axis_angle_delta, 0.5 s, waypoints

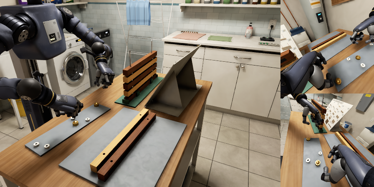R 367 -386 90, -18 31 -93, 86 52 1, 19, tips 17 23 106, 17 70 108, 6 44 74, -10 40 66, -22 39 60. L 429 -167 111, -17 -36 -92, -84 55 -6, 18, tips 16 -23 106, 17 -71 108, 7 -43 74, -10 -40 66, -21 -40 59. Base. Camera 784 -1032 550, -15 88 -46, 99 17 -1

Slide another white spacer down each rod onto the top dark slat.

right position: -3.5 -13.9 -3.5; rotation: 0.51 0.50 0.70 2.9; gripper: 1.9; thumb: 0.0 0.0 0.0; index: 0.0 0.0 0.0; middle: 0.0 0.0 0.0; ring: 0.0 0.0 0.0; little: 0.1 0.0 0.0
left position: -1.2 -13.0 -5.6; rotation: 0.50 0.44 -0.74 4.9; gripper: 1.9; thumb: 0.0 0.0 0.0; index: 0.0 -0.1 -0.1; middle: 0.0 0.0 0.0; ring: 0.0 0.0 0.0; little: 0.0 0.0 0.0
base: 0.0 0.0 0.0
